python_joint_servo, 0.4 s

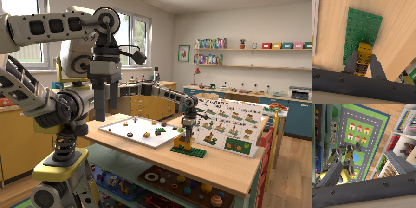R joints 18 134 4 107 139 -99 15, 278 -373 383, 0 0 -100, 0 -100 0, 110. L joints 94 32 -105 65 -81 80 9, 565 231 86, 0 0 -100, -38 -93 0, 31. Torso joints 452. Base. Camera 423 -883 514, -4 98 -21, 100 5 4
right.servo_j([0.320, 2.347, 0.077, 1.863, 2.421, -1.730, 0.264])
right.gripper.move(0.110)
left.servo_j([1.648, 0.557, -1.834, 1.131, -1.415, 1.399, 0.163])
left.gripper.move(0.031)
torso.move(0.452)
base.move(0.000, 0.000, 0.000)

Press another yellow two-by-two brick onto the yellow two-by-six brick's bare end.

right.servo_j([0.311, 2.349, 0.082, 1.858, 2.423, -1.728, 0.263])
left.servo_j([1.626, 0.550, -1.838, 1.115, -1.420, 1.381, 0.156])
left.gripper.move(0.000)
